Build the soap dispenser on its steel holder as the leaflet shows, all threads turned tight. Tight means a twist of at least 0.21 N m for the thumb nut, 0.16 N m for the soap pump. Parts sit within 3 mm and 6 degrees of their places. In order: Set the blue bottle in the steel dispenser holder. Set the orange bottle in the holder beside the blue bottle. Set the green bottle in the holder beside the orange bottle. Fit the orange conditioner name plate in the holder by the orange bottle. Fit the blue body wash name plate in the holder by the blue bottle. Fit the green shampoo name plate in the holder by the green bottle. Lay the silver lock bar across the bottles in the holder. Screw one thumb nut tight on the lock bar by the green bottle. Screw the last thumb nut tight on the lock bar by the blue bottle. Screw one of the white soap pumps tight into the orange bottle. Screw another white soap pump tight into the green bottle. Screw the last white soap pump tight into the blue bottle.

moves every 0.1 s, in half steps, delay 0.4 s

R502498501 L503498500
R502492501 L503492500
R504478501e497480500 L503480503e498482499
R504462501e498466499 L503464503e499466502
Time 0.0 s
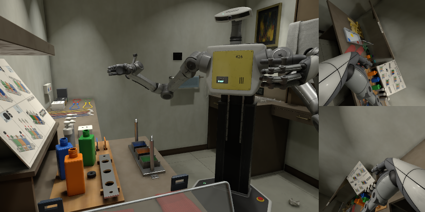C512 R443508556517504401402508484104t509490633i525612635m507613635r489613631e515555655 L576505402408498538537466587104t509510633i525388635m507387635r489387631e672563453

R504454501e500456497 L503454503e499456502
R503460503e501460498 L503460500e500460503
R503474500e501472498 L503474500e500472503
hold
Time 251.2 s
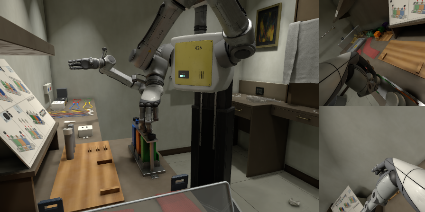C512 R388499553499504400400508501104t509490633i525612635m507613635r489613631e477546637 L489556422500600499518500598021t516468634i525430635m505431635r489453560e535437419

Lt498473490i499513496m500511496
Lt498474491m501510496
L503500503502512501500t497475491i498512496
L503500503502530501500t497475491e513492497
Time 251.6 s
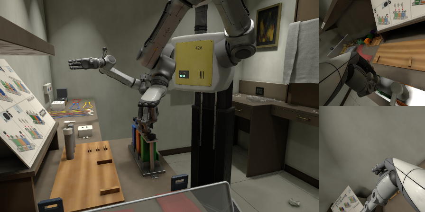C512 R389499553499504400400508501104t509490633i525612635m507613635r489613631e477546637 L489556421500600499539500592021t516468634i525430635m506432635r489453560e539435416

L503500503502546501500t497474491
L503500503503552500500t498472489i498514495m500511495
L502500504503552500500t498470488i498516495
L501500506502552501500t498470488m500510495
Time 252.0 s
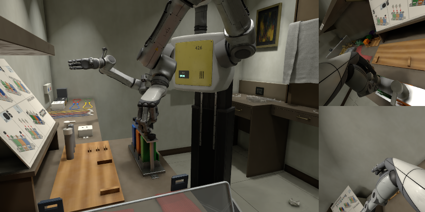C512 R388499552499504400400508501104t509490633i525612635m507613635r489613631e477546637 L489556421500600499547501588021t516468634i525430635m506431635r489453560e540434416

L499498507502542501500t498467487i498519494m500511495
L502500504t499466486i498520493m501513494
L500500503506512502500t499465485i498521493m502515493
Lt498465485
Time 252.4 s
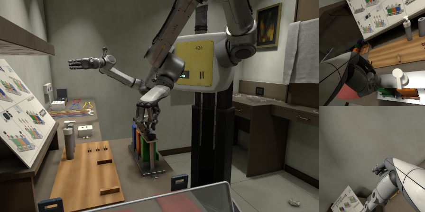C512 R389499552499504400400508501104t509490633i525612635m507613635r489613631e477546637 L490556421501600498575501567021t516467633i525428635m505432635r489453560e546433413

Lt498466485i497519493
L503500503507518501500t498467486i497518494m501515493
L503500503507536501500t497467486e545510467
L504500501507550501500t497467486i497517494e565520453
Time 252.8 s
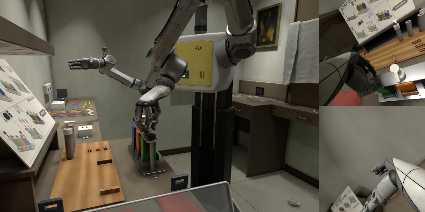C512 R388499553499504400400508501104t509490633i525612635m507613635r489613631e477546637 L489556421501600497579501561020t516467633i526430635m505432635r489453560e547432413

L507500498507556501500t497467486e568522453
L508500494507558501500t504466486i498513495m500518492
L507500488507558501500t504466485i498512495m499520491
L508500484506544499500t504465485i498510497m499523491
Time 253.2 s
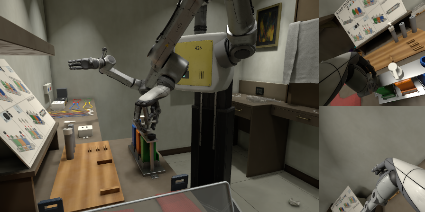C512 R388499553499504400400508501104t509490633i525612635m507613635r489613631e476546637 L489556422501600497587501550021t516468633i526432635m506429635r489453560e550433411

L505500478506524499500t503470487i499504499m499523491
Lt502475489
L502502476t502480491i500501500m499522492
L502502476506504499500t501486494i501498501m500519493
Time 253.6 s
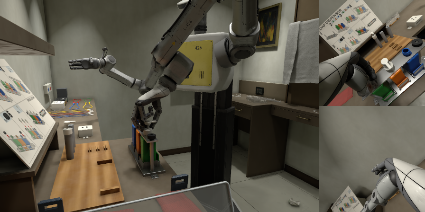C512 R389499554499504400400508501104t509490633i525612635m507613635r489613631e476545637 L489556425500600497599501513005t518457631i523445630m506426636r489453560e559435405

Lt500493497i500499500m500510497
Lt500499500i500501499m499500500
Lt500501500i499501499m499500500
Li499500500m500499500
Lt500501500i500499500
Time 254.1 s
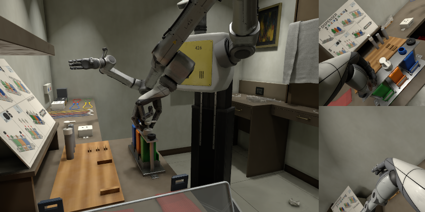C512 R389499554499504400400508501104t509490633i525612635m507613635r489613631e476545637 L490556425500600497600501510006t518457631i524444631m507426636r489453560e559435405

Lt500502500m500499500
Lt499507500i501495501m500495499r500500501
Lt497518501i501486503m500493499r500502505
Lt496526502i501481504m500492499r500501505
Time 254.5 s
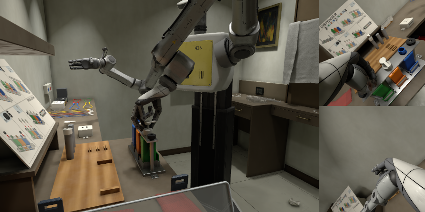C512 R389499554499504400400508501104t509490633i525612635m507613635r489613631e476545637 L490556425500600497600500510007t518457632i523443631m507424637r489453560e558434406

Lt495530502i501484503m500496499r500501506
Lt495532502i501491502m500499500r500501505
Lt494533502i501496501m500502500r500502505
Lt494535501i501498500m500503500
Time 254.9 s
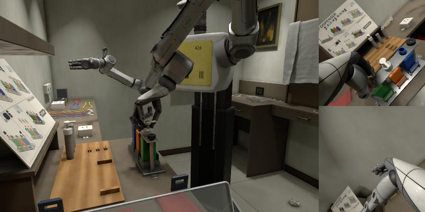C512 R388499554499504400400508501104t509490633i525612635m507613635r489613631e476545637 L489556425501600497600500510018t517460631i524434633m507418636r489454563e558434406

Lt494537500m500503500r500501502
Lt494538499i500499500
Lt494538499
Lt494536499
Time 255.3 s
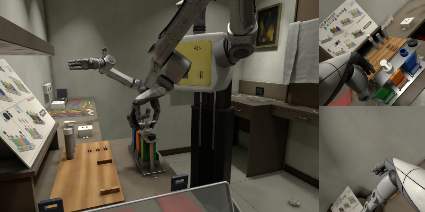C512 R388499554499504400400508501104t509490633i525612635m507613635r489613631e476545638 L487556425501600497599499510032t516467632i526421636m506417635r489456570e556433407

Lt495531499
Lt501490501
Lt503479502
Lt503480501
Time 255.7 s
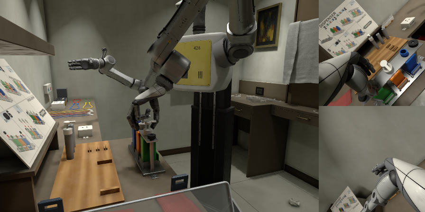C512 R388499553499504400400508501104t509490633i525612635m507613635r489613631e477545638 L488556423502600496599499511052t512488634i526420636m507419635r489457571e556433407

Lt502489500
hold
hold
hold
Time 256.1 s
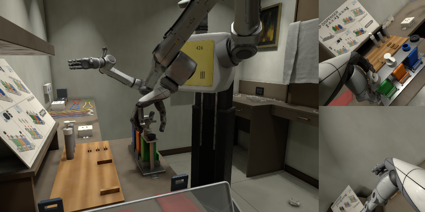C512 R388499552499504400400508501104t509490633i525612635m507613635r489613631e477546637 L490556422500600499600500509048t513484634i526419636m507419635r489457571e559433406

hold
hold
hold
hold
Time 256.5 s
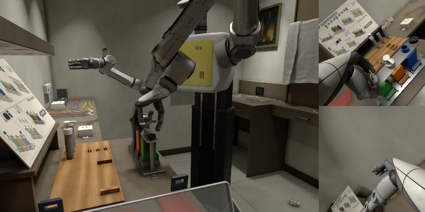C512 R389499552499504400400508501104t509490633i525612635m507613635r489613631e477546637 L490556422500600500600500508044t514480634i526419636m507419635r489457571e559434406

L505476488
L505452478
L505434473
L503436474500494500500
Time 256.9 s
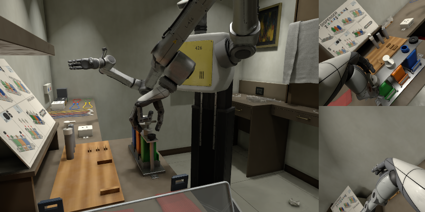C512 R388499553499504400400508501104t509490633i525612635m507613635r489613631e477546637 L490556422500600500600500508044t514480634i526419636m507419635r489457571e559434406

L503456481500458500500
L501484493500418500500
L504500498500396500500e504544461
L506502499500392500500e481550466
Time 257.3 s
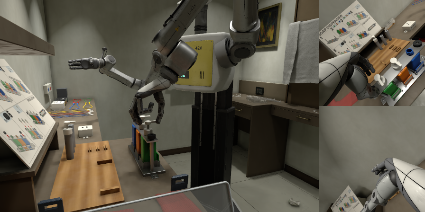C512 R389499553499504400400508501104t509490633i525612635m507613635r489613631e477546637 L490545417500600500600500510044t514480634i526419636m507419635r489457571e560422414

L506500499501392498500
L503498503500394500500
L501500506498394499500e415518533
L503500503498392499500
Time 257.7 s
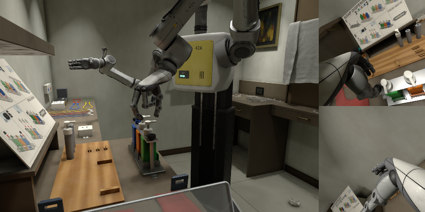C512 R389499552499504400400508501104t509490633i525612635m507613635r489613631e477546637 L490543415500600500573500568044t514480634i526419636m507419635r489457571e560426411

L503500500498392499500
L503500500501392498500e439536517
L504502501501392498500
L503500503500394500500
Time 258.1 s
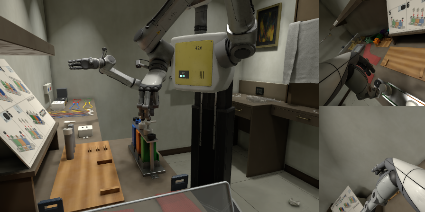C512 R388499553499504400400508501104t509490633i525612635m507613635r489613631e477546637 L490543416500600500515500599044t514480634i526419636m507419635r489457571e549429414

L503502503500394500500
L503500500501394498500e478548489
L504500498501392498500
L503500500500394500500
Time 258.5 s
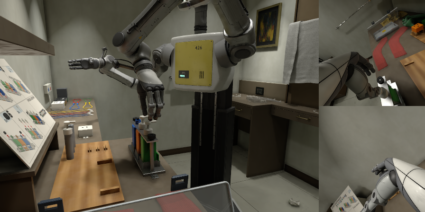C512 R388499552499504400400508501104t509490633i525612635m507613635r489613631e477545637 L490543416500600500442500581044t514480634i526419636m507419635r489457571e537435418

L503500500500394500500
L504500498502394501500
L504500498502392501500e544546448
L506502499502392501500
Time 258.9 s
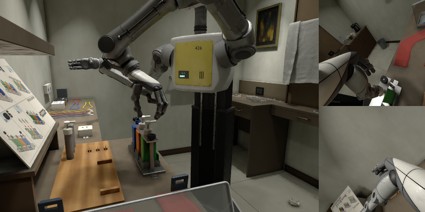C512 R388499553499504400400508501104t509490633i525612635m507613635r489613631e477546637 L490543416500600500400500509044t514480634i526419636m507419635r489457571e534446414

L506502499502394501500
L506500499502394501500
L504498501502392501500e578496463
L503494500502398501500
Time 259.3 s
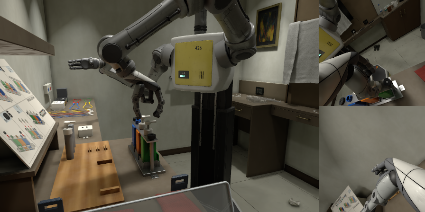C512 R388499552499504400400508501104t509490633i525612635m507613635r489613631e477546637 L490543416500600500422500438044t514480634i526419636m507419635r489457571e542454405

L492474494500428503500
L479454488500460503500
L450444495502476501500
L423448508500476500500
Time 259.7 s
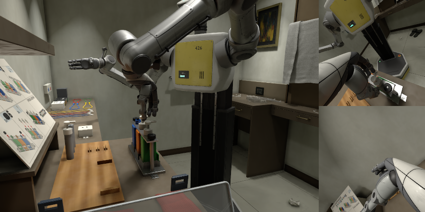C512 R389499552499504400400508501104t509490633i525612635m507613635r489613631e477546637 L490543416501600500485500401044t514480634i526419636m507419635r489457571e557453397

L404460519500474500500
L400472526499474502500
L400482529499474502500
L399488530499474502500
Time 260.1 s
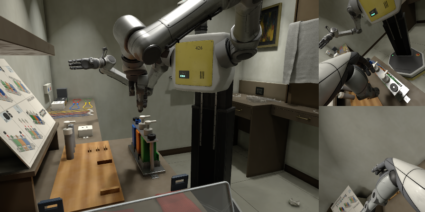C512 R389499553499504400400508501104t509490633i525612635m507613635r489613631e477546637 L480533415501600500510500400044t514480634i526419636m507419635r489457571e556450399

L399496533500472503500e428518539
L398504535499472504500
L400510536497472503500
L401514537499474502500
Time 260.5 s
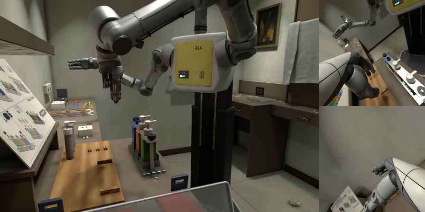C512 R388499552499504400400508501104t509490633i525612635m507613635r489613631e477546637 L461529419501600500526500403044t514480634i526419636m507419635r489457571e546451403

L401522537499474502500
L405532536497474503500
L409544534499472504500
L420552530499474504500
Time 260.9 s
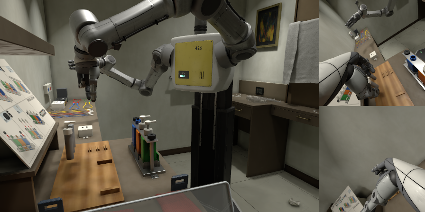C512 R388499553499504400400508501104t509490633i525612635m507613635r489613631e477546637 L437530428501600501546500411044t514480634i526419636m507419635r489457571e527457414

L445560522499478502500
L470558514499482502500
L491538505
hold
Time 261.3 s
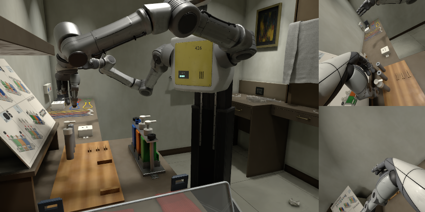C512 R388499553499504400400508501104t509490633i525612635m507613635r489613631e477546637 L420537434501600501561500420044t514480634i526419636m507419635r489457571e517466422

hold
hold
hold
hold
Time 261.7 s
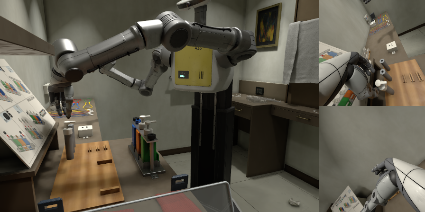C512 R388499552499504400400508501104t509490633i525612635m507613635r489613631e477546637 L413546436501600501568500427044t514480634i526419636m507419635r489457571e511477428

L504516501499498502500
L504534501e498536499
L504548501500498500500e495552503
L503552500e494560508
L504546501e494552508
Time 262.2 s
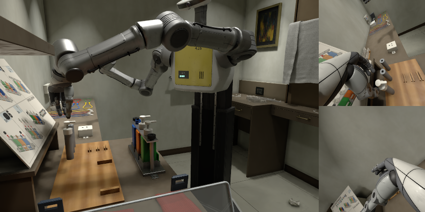C512 R388499553499504400400508501104t509490633i525612635m507613635r489613631e477546637 L413546436500600500568500427044t514480634i526419636m507419635r489457571e511477427

L506536502
L504516501
hold
hold
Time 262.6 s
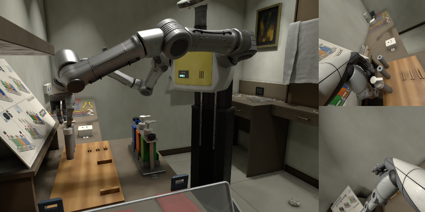C512 R388499552499504400400508501104t509490633i525612635m507613635r489613631e477546637 L413557436500600500569500428044t514480634i526419636m507419635r489457571e511487427

hold
hold
hold
L507496501
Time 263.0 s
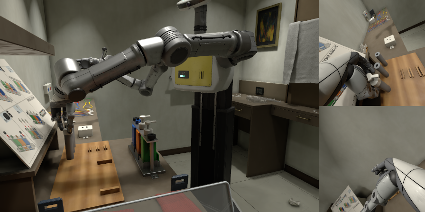C512 R388499553499504400400508501104t509490633i525612635m507613635r489613631e477546637 L413560436500600500569500428044t514480634i526419636m507419635r489457571e511489428

hold
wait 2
Li500503500m500502500
Lt501496500i500506500m500506500
Lt501493500i500509500m500509500
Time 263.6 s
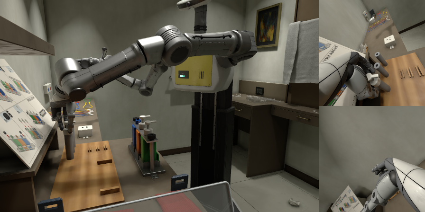C512 R388499553499504400400508501104t509490633i525612635m507613635r489613631e477546637 L413560436500600500569500428044t514480634i526420636m507419635r489457571e511488427

Lt502490500i500506500m500510500
Lt502490500i500506500m500505500
Lt501497500i500505500m500504500
Lt500498499i500503499m500503499
Lt500491497i499505498m500507497r500499498
Lt501486496i499505498m500507497r500500497
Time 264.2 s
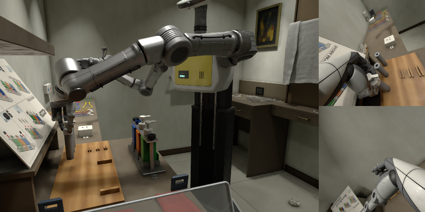C512 R388499553499504400400508501104t509490633i525612635m507613635r489613631e477546637 L413560436500600500569500428029t515473634i526428636m506428636r489457571e511488427

Lt501487497r500500497
L504498501t501486497i499506499m500507498r500500497
Lt501487497r500500497
Lt501487496r500500497
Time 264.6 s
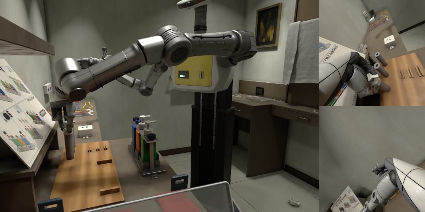C512 R388499553499504400400508501104t509490633i525612635m507613635r489613631e477546637 L413560436500600500569500428024t515471634i526431635m507431635r489456571e511488427

Lt501487497r500499497
Lt501487497r500499497
L504494501t501487497r500499497
L504476501t501487497r500499497
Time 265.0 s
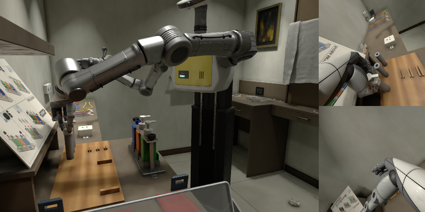C512 R388499553499504400400508501104t509490633i525612635m507613635r489613631e477546637 L413560436500600500569500428023t515470634i526431636m507431636r489456566e511488427

L504452501t501487497
L504424501t501487497r500499499
L506404499t501487497r500499499
L506392499t501486497i499507498m500508497
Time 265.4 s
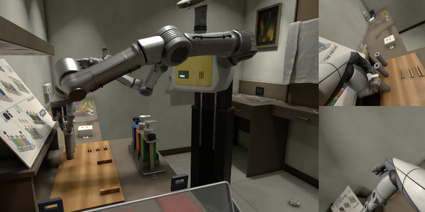C512 R388499553499504400400508501104t509490633i525612635m507613635r489613631e477546637 L413559436500600500569500428023t515470634i526431636m507431636r489455562e511487427

L510390503t501487497i499506498
L529398509t501487497
L555412515t501487496
L580434523t501485496i499507498
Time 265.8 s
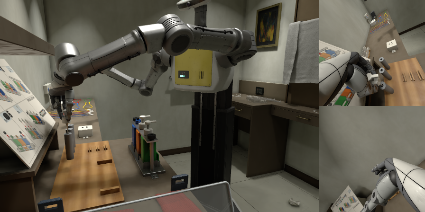C512 R388499553499504400400508501104t509490633i525612635m507613635r489613631e477546637 L413543436500600500569500428023t515470634i526431636m507431636r489454560e513474426

L598452529t501483495i499508498m499509496e576408462
L605470533t501481494i499509497m499510495
L608480533t501481494
L608492533t501481494m500510496
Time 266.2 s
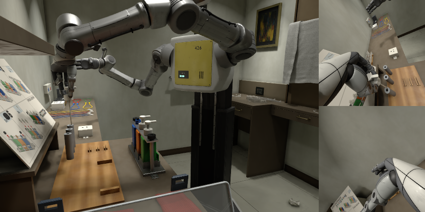C512 R388499553499504400400508501104t509490633i525612635m507613635r489613631e477546637 L418526438500600499569500428023t515470634i526431635m507431636r489454560e519460422

L608498533t501481495
L608504533t501481495
L608510533501498498500t501481495
L607518531t501481494i498508498
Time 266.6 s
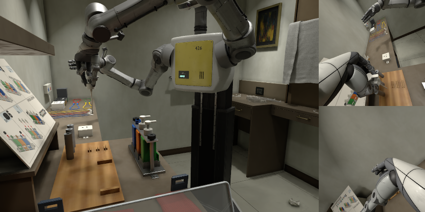C512 R389499553499504400400508501104t509490633i525612635m507613635r489613631e477546637 L438518444499600499569500428022t515470634i526432635m507431635r489454560e536442414

L601526529t501481494
L579534524t501481494
L554536516t501481494
L529524509t501481494
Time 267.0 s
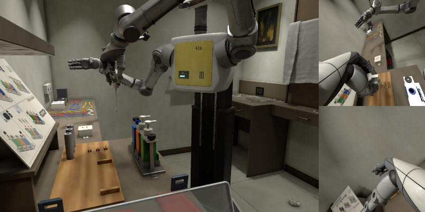C512 R389499552499504400400508501104t509490633i525612635m507613635r489613631e477546637 L460519451499600499570500428022t515470634i526432635m507431635r489454560e552434409

Lt501485496i499507498m499509497
Lt501488497i499506498m499507497
Lt501488497
Lt501487497
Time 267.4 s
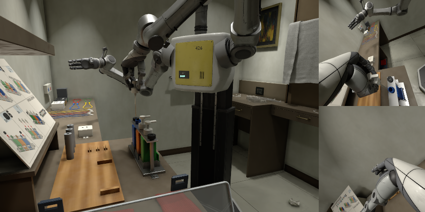C512 R389499553499504400400508501104t509490633i525612635m507613635r489613631e476546637 L477526456499600500570500429022t515470634i526431635m507431635r489454560e561433406

Lt501487497
L501500498t501487497m500507498
Lt501487497
L502500501t501486497
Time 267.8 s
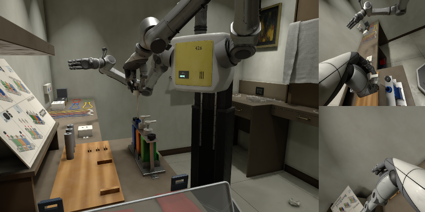C512 R388499553499504400400508501104t509490633i525612635m507613635r489613631e477546637 L477527456500600500570500429023t515470634i526431635m506431635r489454560e561433406

Lt501486496
Lt501487496
Lt501487496
L503506497t500487497
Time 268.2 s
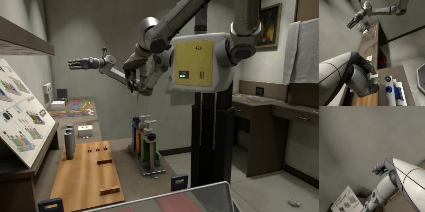C512 R388499553499504400400508501104t509490633i525612635m507613635r489613631e477546637 L477527456500600500570500429023t515470634i526431635m506431635r489454560e561433406

L501520496500496500500t500487497
L501538496500494500500t500487497
L501552498t500487497
L504564501t500487497
